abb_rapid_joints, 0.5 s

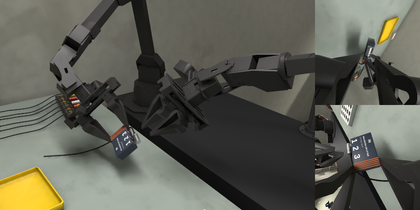R joints 24 16 106 50 73 126, 346 -182 933, -37 64 -68, 67 -32 -67, 45. L joints 76 32 76 -52 37 1, 306 -112 965, 62 -50 -61, 67 -7 74, 28. Camera 609 343 1257, -53 -75 -40, -82 58 0
T_ROB_R: MoveAbsJ [23.7,16.2,106.1,49.9,72.9,126.5], vmax, fine, tool0;
T_ROB_R: g_MoveTo 44.6;
T_ROB_L: MoveAbsJ [75.9,32.0,76.4,-51.7,37.2,1.2], vmax, fine, tool0;
T_ROB_L: g_MoveTo 28.0;

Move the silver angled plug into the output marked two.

T_ROB_R: g_MoveTo 34.6;
T_ROB_L: MoveAbsJ [74.0,35.2,74.9,-54.4,34.3,2.4], vmax, fine, tool0;
T_ROB_L: g_MoveTo 28.2;
